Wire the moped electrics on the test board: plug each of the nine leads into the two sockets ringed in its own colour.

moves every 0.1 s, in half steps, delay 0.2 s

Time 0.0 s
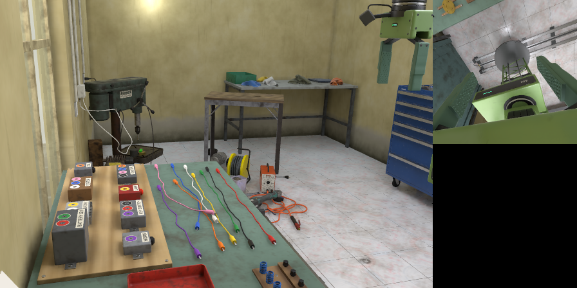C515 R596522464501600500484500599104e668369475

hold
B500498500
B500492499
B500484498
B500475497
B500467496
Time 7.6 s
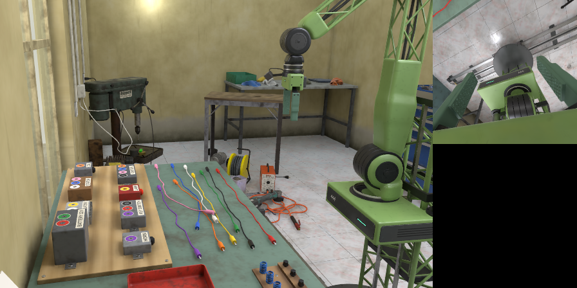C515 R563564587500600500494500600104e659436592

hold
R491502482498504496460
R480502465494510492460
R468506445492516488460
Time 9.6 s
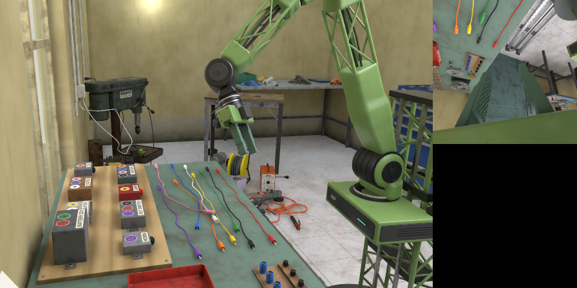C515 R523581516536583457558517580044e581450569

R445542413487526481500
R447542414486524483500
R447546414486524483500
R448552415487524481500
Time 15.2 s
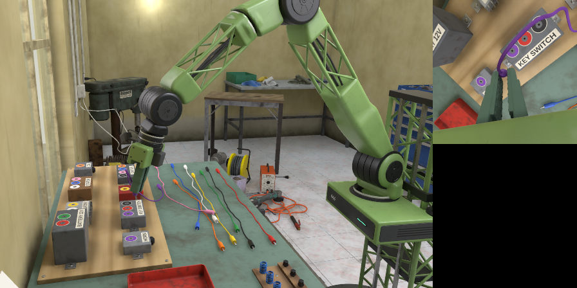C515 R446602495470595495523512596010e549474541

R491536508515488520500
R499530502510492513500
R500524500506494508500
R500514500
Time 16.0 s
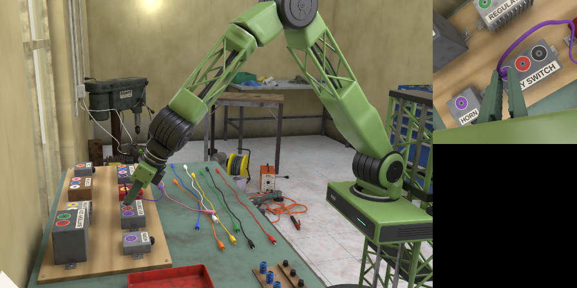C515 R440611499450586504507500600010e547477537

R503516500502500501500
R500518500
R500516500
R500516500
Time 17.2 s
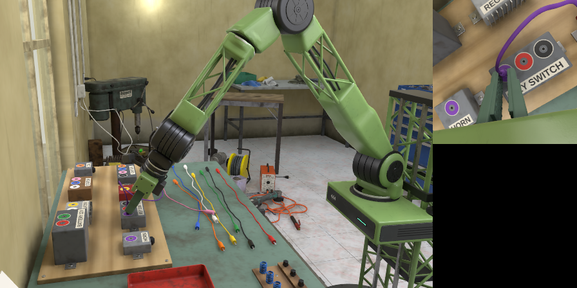C515 R441618499448585504507500600010e544481535

R502500501
R502496501
hold
hold
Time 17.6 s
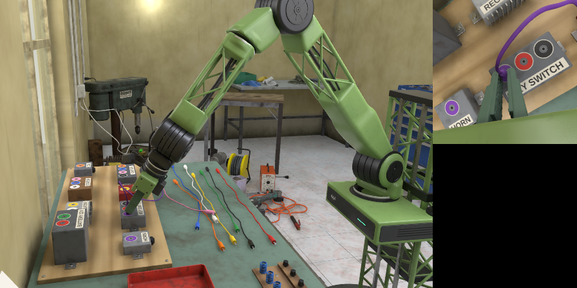C515 R441618499449586504507500600010e544481535

R502496501500500500511
hold
hold
hold
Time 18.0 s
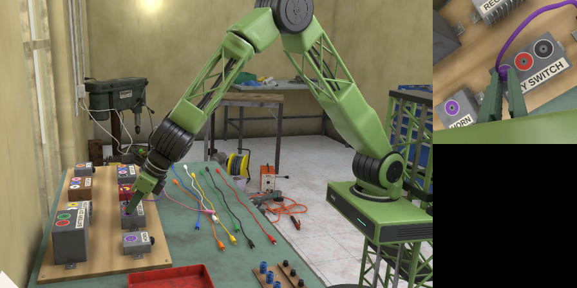C515 R441618499449586504507499600011e544480535

hold
R503496500
R506490500
R511482499501500498500
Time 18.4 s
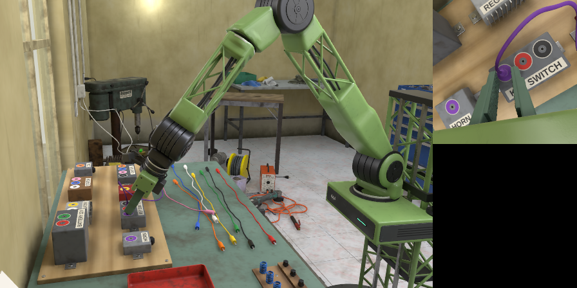C515 R441617499449586504507499600021e545480535

R514476499503498497500
R520468498507492495500
R523462501512488492500
R525462511519482487500
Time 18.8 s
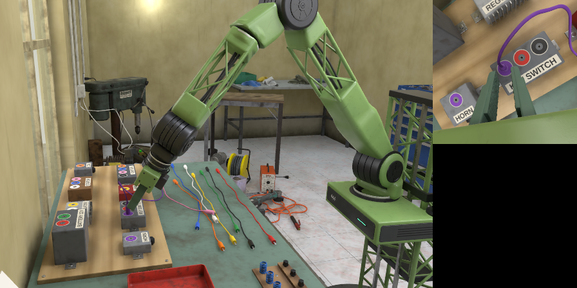C515 R443613499451587505506498600021e547478536

R523466522523478482500
R519472537523476482500
R514480546523476482500
R512486552524476481500
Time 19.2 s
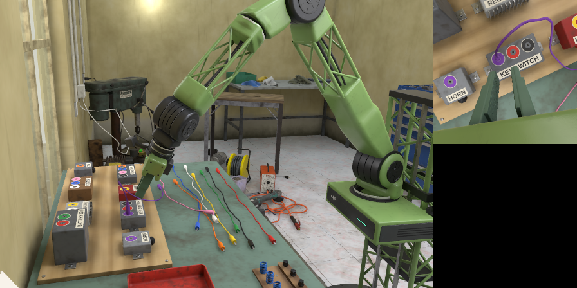C515 R449605502458590511491484598021e552473538

R510490550524476481500
R508492553524476484500
R506494555524476484500
R506496555524476481500
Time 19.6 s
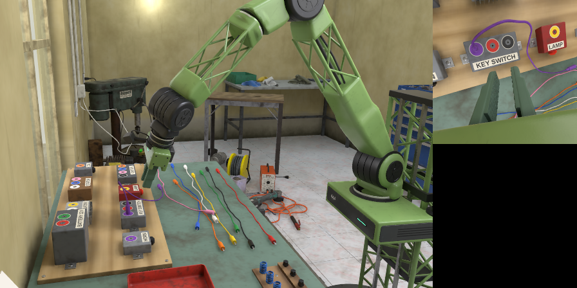C515 R451602513468593520470470591021e552472542

R503498552524476481500
R503498555524476484500
R503500555524476484500
R502502554525476482500
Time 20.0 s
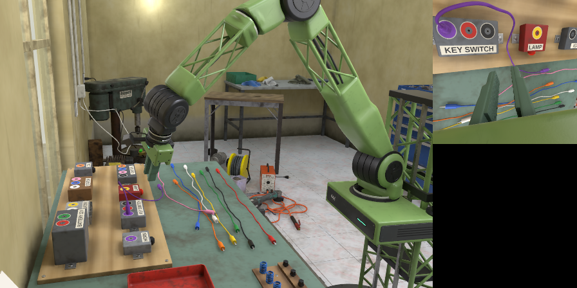C515 R452601525475592531450461577021e551472545

R502502554524476481500
R502502554523476482500
R502504554524476484500
R500506552525476482500
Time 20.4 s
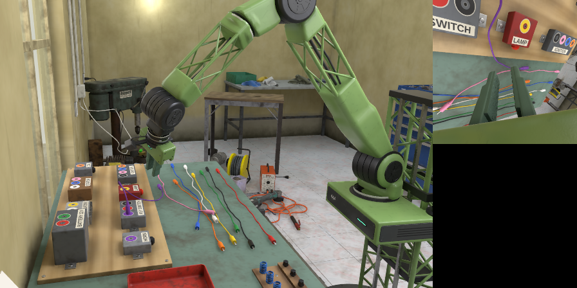C515 R452601537480588542432457559021e548473546

R500504552525476482500
R499504554524476484500
R499506551523474482500
R499508551523476482500
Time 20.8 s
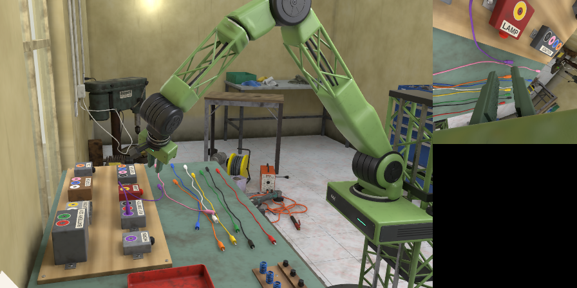C515 R453602548482582555417458537021e545475548

R499510551524476484523
R499510551524476484500
R497512550524476484500
R499514548525476482500
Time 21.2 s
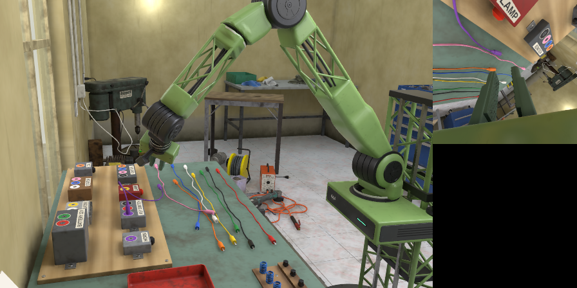C515 R452604559481574565407465514026e542477549

R497516547525476482500
R497520544523476482500
R497524544523476482500
R498530540524474484500
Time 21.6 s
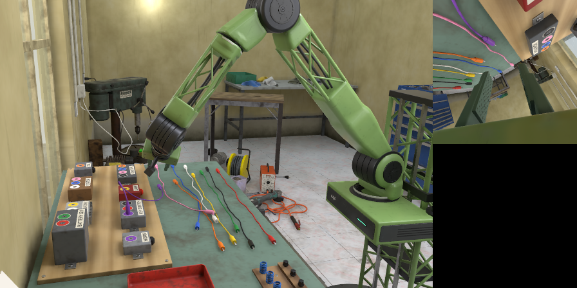C515 R452607570478564573403477491044e538480550

R499536533524476484500
R497536519520480485500
R496536507516482487500
R499528502512488492500
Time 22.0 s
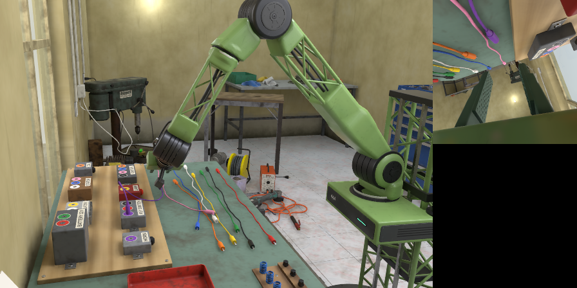C515 R451614578472554579405493471044e533484550

R500518500507494495500
R500510500
hold
R500500500
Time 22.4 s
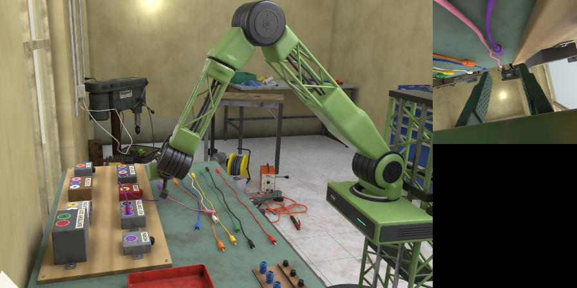C515 R451620578468550581407500463044e529489548

hold
R500500500500500500472
hold
hold
hold
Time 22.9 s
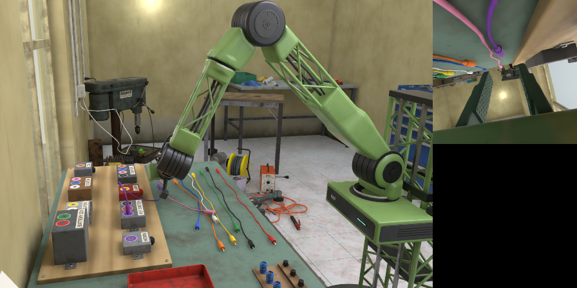C515 R451620578468550580407500463039e528489548

hold
hold
R500502500
R500516500
R497530500502498501500
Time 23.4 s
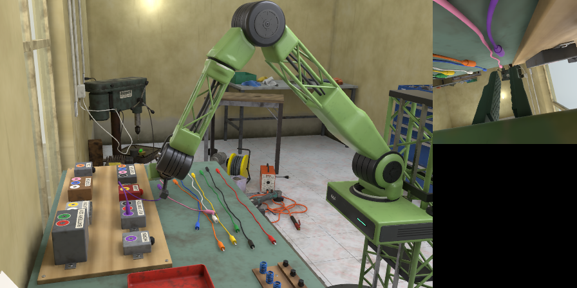C515 R451620578468550580407500463016e529489548

R497536500
R500530500
R500518500
hold
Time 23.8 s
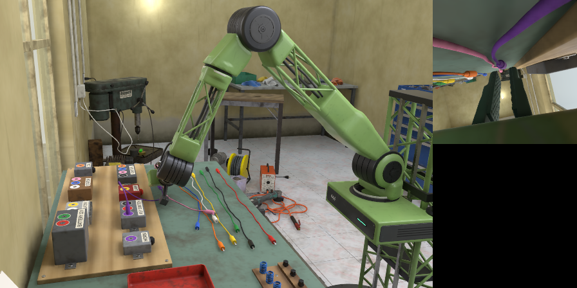C515 R451626578468550581407500463016e526493547

hold
R500502500500500500484
hold
R500500500
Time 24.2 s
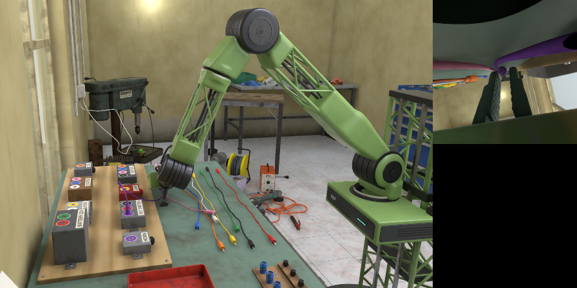C515 R451627578467550581407500463016e524494546

hold
hold
hold
hold
